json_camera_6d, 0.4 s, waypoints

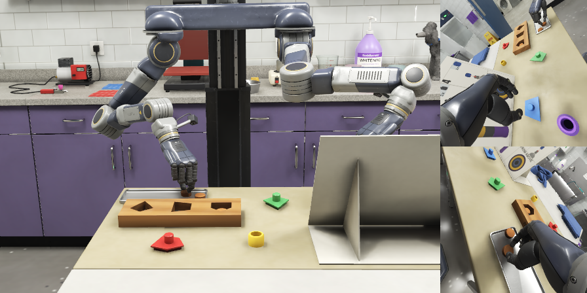R -94 116 1450, 2 96 27, 60 20 -77, 5, tips 15 31 124, 16 58 124, 7 43 73, -10 40 65, -21 39 58. L 375 46 1295, 2 96 27, 93 -12 36, 33, tips 15 -23 124, 24 -71 125, 6 -71 125, -10 -40 66, -21 -39 60. Base. Camera 1324, -2 -96 -27
{"right": {"position": [-0.094, 0.116, 1.450], "rotation": [0.800, -0.172, 0.575, 0.600, 0.205, -0.774], "gripper": 0.005, "thumb": [0.015, 0.031, 0.124], "index": [0.016, 0.058, 0.124], "middle": [0.007, 0.043, 0.073], "ring": [-0.010, 0.040, 0.065], "little": [-0.021, 0.039, 0.058]}, "left": {"position": [0.375, 0.046, 1.295], "rotation": [-0.379, -0.239, 0.894, 0.925, -0.117, 0.361], "gripper": 0.033, "thumb": [0.015, -0.023, 0.124], "index": [0.024, -0.071, 0.125], "middle": [0.006, -0.071, 0.125], "ring": [-0.010, -0.040, 0.066], "little": [-0.021, -0.039, 0.060]}, "base": [0.000, 0.000, 0.000]}

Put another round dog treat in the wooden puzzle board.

{"right": {"position": [-0.095, 0.106, 1.447], "rotation": [0.800, -0.172, 0.574, 0.600, 0.204, -0.774], "gripper": 0.000, "thumb": [0.016, 0.042, 0.121], "index": [0.017, 0.050, 0.122], "middle": [0.007, 0.043, 0.069], "ring": [-0.010, 0.041, 0.060], "little": [-0.020, 0.040, 0.056]}, "left": {"position": [0.375, 0.047, 1.295], "rotation": [-0.379, -0.239, 0.894, 0.925, -0.118, 0.360], "gripper": 0.034, "thumb": [0.015, -0.022, 0.124], "index": [0.024, -0.072, 0.125], "middle": [0.006, -0.071, 0.125], "ring": [-0.010, -0.040, 0.066], "little": [-0.021, -0.039, 0.059]}, "base": [0.000, 0.000, 0.000]}
